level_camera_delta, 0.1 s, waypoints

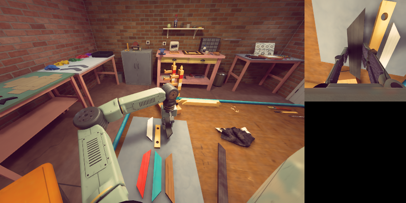R 100 499 441, 6 100 1, -100 6 -7, 36. Base. Head -29 36. Camera 578, 0 58 81, 100 0 0

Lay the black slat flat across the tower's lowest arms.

R490470590504491484464 B500500500 E504500
